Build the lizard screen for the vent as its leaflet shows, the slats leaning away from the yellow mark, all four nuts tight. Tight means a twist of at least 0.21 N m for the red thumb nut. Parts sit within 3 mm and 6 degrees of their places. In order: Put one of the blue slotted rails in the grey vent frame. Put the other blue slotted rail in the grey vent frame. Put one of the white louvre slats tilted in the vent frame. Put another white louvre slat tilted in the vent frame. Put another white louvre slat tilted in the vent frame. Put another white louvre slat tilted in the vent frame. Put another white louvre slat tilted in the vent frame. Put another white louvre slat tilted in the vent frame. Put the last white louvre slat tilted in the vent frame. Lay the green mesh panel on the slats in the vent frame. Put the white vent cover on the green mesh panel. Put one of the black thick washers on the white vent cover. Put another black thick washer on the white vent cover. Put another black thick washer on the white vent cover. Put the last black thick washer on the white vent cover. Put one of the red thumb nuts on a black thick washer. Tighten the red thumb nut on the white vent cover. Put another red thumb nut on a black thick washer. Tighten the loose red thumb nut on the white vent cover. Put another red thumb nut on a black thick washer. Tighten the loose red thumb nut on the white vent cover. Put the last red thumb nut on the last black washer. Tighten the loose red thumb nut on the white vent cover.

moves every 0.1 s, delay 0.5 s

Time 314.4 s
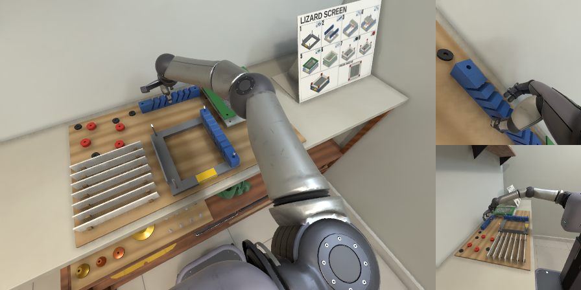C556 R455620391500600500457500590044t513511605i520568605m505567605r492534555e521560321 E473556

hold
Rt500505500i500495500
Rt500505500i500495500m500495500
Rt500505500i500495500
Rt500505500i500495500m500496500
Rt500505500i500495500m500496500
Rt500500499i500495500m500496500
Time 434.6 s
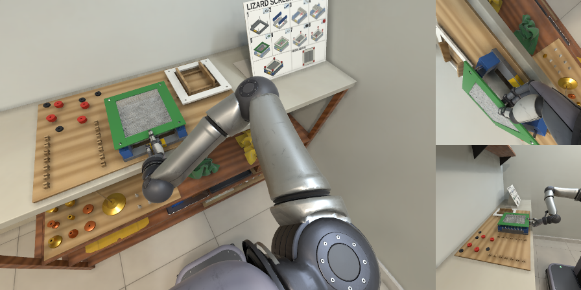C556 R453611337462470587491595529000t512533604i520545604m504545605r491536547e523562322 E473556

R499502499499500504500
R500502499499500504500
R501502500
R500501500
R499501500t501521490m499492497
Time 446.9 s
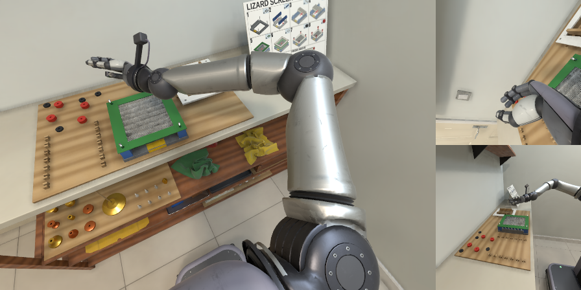C556 R426564358404475493480551584014t512526605i520553605m505553605r492534555e542549320 E473556

R567563557550481438500e507499499
R589566565547482431500e507499499
R607561569540486428500e507499499
R616549565531490431500e506499499
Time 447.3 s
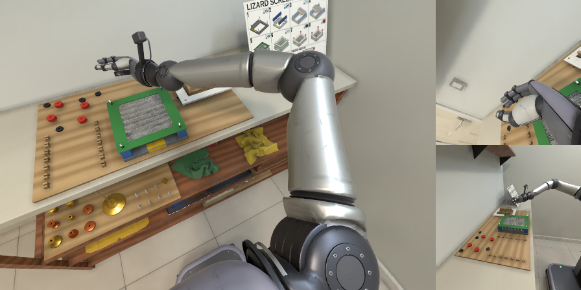C556 R429570362402500478479529593014t512526605i520553605m505553605r492534555e542549320 E473556

R612533555522494439500e504498499
R594519540514497452500e503498499
R565508525508498467500e501498499
R535502512e500499500
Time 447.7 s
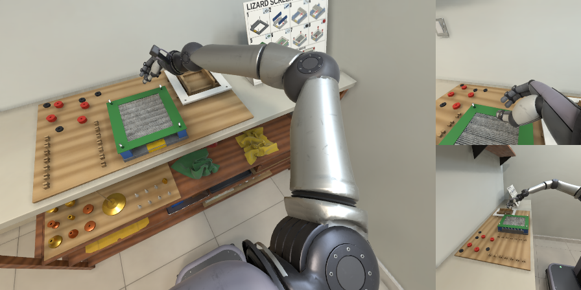C556 R455595383440578482464493593014t512526605i520553605m505553605r492534555e545549320 E473556

Re499499500
hold
hold
hold
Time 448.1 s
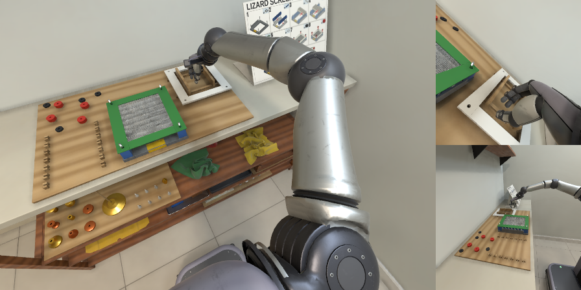C556 R488604399493600499455498589014t512526605i520553605m505553605r492534555e547549320 E473556

hold
R499501498t500499500
R499515498t500491500i500509500m500509500
R499529498t500485500i500515500m500515500
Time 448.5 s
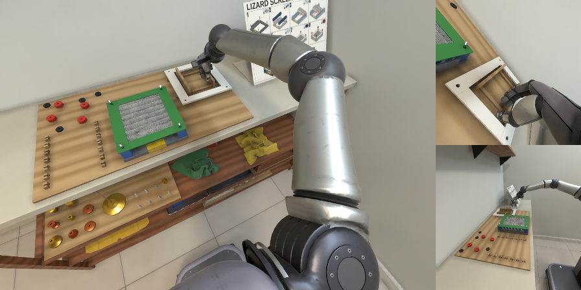C556 R492605400500600500455500589014t512526605i520553605m505553605r492534555e547549320 E473556

R500529499m500513500
R500519499
hold
hold
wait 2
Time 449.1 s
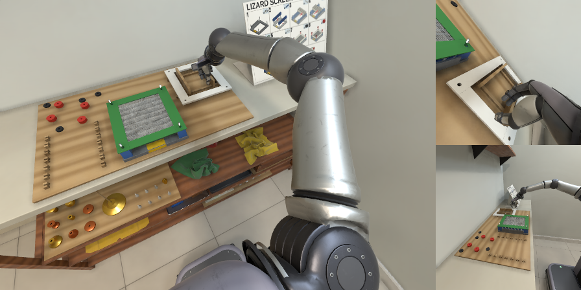C556 R492608400500600500455500589029t512519605i520560605m505561605r492534555e546550320 E473556

R499511499
R499522499
R499529498
R500526499
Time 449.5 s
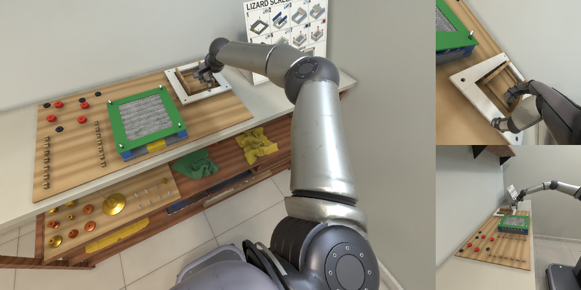C556 R492613400500600500455500589044t512511605i520568605m505568605r492534555e546552321 E473556

R500518499
hold
hold
hold
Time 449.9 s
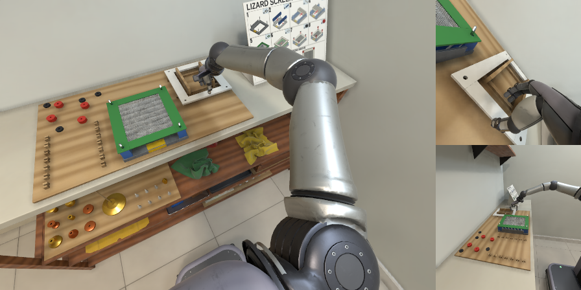C556 R492619400500600500455500589044t512511605i520568605m505568605r492534555e545554321 E473556

hold
Rt501505500i500496500m500496500
R500499498t501506500i500495500m500495500
Ri500495500m500495500
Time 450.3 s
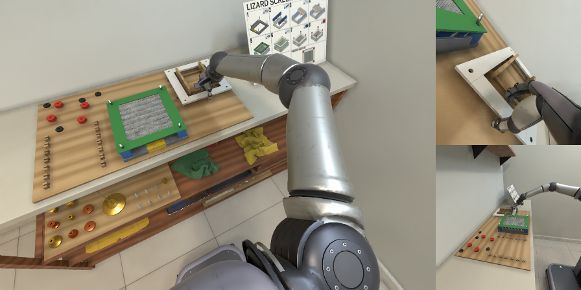C556 R492623400500600500455500589044t512511605i520568605m505568605r492534555e544556322 E473556

Rt500505500i500495500m500495500
Rt500505500i500495500m500495500
Rt500505500i500496500m500495500
Rt500505500i500496500m500495500
Rt500506499i499498500m500497499
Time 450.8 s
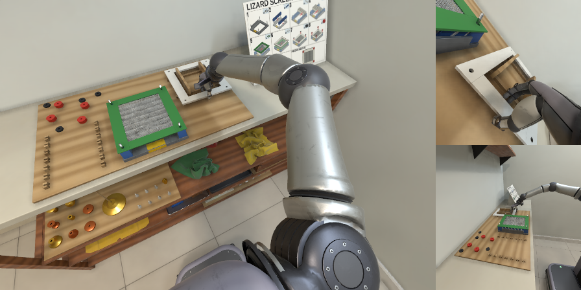C556 R492623400500600500455500589035t513516605i520563605m505563605r492534555e545556322 E473556

Rt501517495i499493498m500492497r500500498
Rt502527490i498488497m500488495
Rt503528489i498487496m499487494r500500497
R499496499501501500500t503528489i498485496m499485494e503500499
R499493499503501501500r500500498
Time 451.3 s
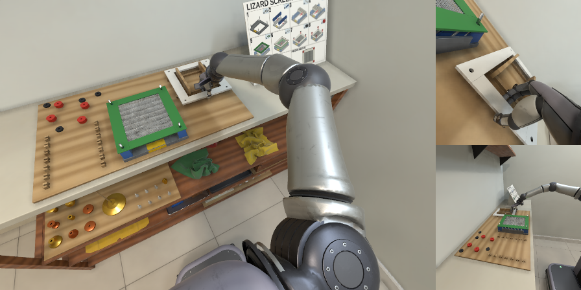C556 R492623400500600500455500589026t513520605i520559605m505559606r492534555e545556322 E473556

R500487498505500502500r500500498
R500479498507500503500r500500498
R500467498
R499455498r500500498
R497447496502500501500
R494446491
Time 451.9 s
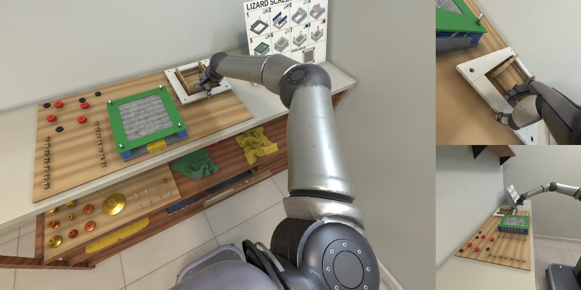C556 R492623400499600501455498590024t513522604i519559605m505559605r492534552e546555321 E473556

R487456480t502526490i499483495m499483493r500501498e507476490
R479469467e506476489
R472483457
R469491451
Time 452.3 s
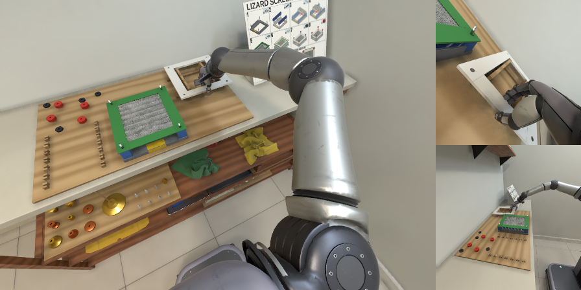C556 R492613400497600506456493589024t513523604i519560606m505559606r492534550e549549319 E473556

R468496449i498484495r499501500
R468498448e493477489
R467498448e490479490
R468498448e488481491
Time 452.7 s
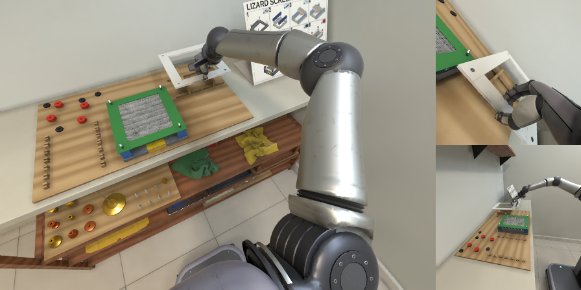C556 R489601395497600507455493589024t513523604i520559606m505559606r492534548e550543317 E473556

R467498448e485482491
R467499447
R467499448
R468499448
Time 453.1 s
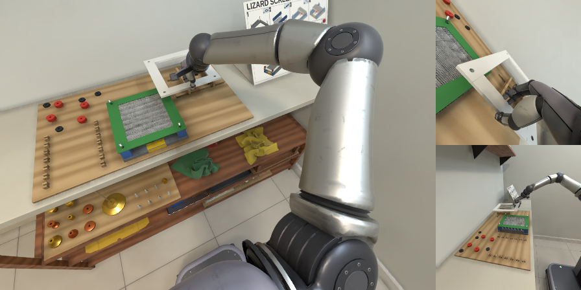C556 R479599380497600507455492589024t512523604i521559606m504559606r491535547e549535313 E473556

R468499449
R469500450e475489491
R473504457
R477507464
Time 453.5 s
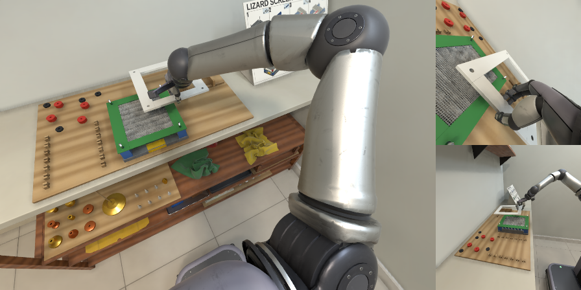C556 R469599364497600507455493589024t512523604i521559606m504559606r491535547e544529310 E473556

R484509474
R489507482
R494504489
hold
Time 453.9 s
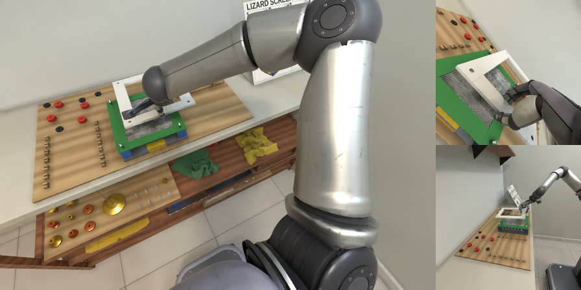C556 R459599348497600507456493589024t512523604i521559606m504559606r491535547e537524307 E473556

hold
R499499499501500501500t504525491r500501499
R499499499
hold
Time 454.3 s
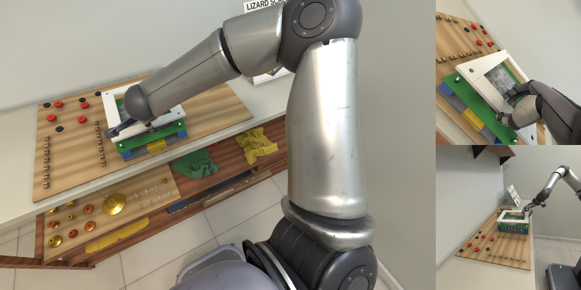C556 R453602339497600507455493589024t512523604i521559606m504559606r491535547e531523306 E473556

hold
hold
R501504498503499501500
R501509497505498501500
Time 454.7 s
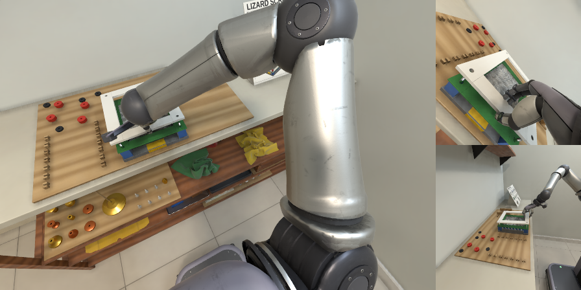C556 R452602338497600507455493589024t512523604i521559606m504559606r491536547e530523306 E473556

R501510497
hold
hold
hold
